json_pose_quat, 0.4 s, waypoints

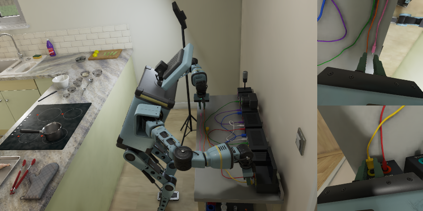R 601 -457 48, 14 0 -99, 0 100 0, 19. L 353 239 76, 1 14 -99, -100 5 0, 20. Base. Camera 412 -1521 1239, -19 83 -53, 98 14 -13
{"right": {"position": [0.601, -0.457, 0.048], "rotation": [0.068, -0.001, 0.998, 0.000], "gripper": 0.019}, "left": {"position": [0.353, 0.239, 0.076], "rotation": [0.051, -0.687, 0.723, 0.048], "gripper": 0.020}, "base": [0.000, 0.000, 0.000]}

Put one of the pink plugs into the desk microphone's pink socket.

{"right": {"gripper": 0.000}, "left": {"position": [0.341, 0.233, 0.074], "rotation": [0.050, -0.697, 0.713, 0.050]}}
